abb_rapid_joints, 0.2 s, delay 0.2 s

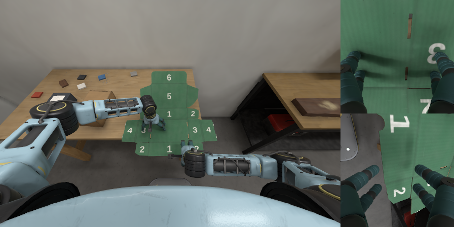R joints 27 39 -86 134 4 -95 87, 285 -81 896, 42 0 -91, 91 0 42, 56, tips 19 -36 131, 19 36 131, -19 36 131, -19 -36 131. L joints 68 29 -99 89 70 -70 -26, 447 102 864, 0 0 -100, 0 100 0, 112, tips 18 67 130, 19 -66 131, -19 -66 131, -19 68 130. Torso joints 806. Base. Head 0 56. Camera 119 0 1494, 56 0 -83, 0 -100 0
T_ROB_R: MoveAbsJ [27.0,38.7,-86.0,133.7,4.5,-95.3,87.2], vmax, fine, tool0;
T_ROB_R: g_MoveTo 55.6;
T_ROB_R: Set_thumb [18.5,-36.1,130.8];
T_ROB_R: Set_index [18.6,35.7,131.1];
T_ROB_R: Set_middle [-18.6,35.6,131.0];
T_ROB_R: Set_ring [-18.6,-35.9,130.9];
T_ROB_L: MoveAbsJ [68.1,29.4,-99.5,88.8,70.1,-69.9,-25.5], vmax, fine, tool0;
T_ROB_L: g_MoveTo 111.7;
T_ROB_L: Set_thumb [18.4,67.0,130.0];
T_ROB_L: Set_index [18.6,-66.4,130.7];
T_ROB_L: Set_middle [-18.6,-66.2,130.8];
T_ROB_L: Set_ring [-18.6,67.8,130.3];
Set_torso [805.8];
Set_base [0.0,0.0,0.0];
Set_head [-0.1,56.1];

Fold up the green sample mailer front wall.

T_ROB_R: MoveAbsJ [27.6,38.2,-83.8,126.4,7.6,-88.5,84.7], vmax, fine, tool0;
T_ROB_R: g_MoveTo 55.7;
T_ROB_R: Set_thumb [18.5,-35.4,130.9];
T_ROB_R: Set_index [18.6,35.3,131.1];
T_ROB_R: Set_middle [-18.6,35.8,131.1];
T_ROB_L: MoveAbsJ [67.1,28.5,-100.1,87.1,69.6,-69.0,-25.9], vmax, fine, tool0;
T_ROB_L: Set_thumb [18.4,64.0,132.0];
T_ROB_L: Set_index [18.6,-66.1,130.9];
T_ROB_L: Set_middle [-18.6,-65.7,131.2];
T_ROB_L: Set_ring [-18.6,62.8,132.3];
Set_torso [804.7];
Set_base [0.0,-0.1,0.0];
Set_head [-0.2,55.9];
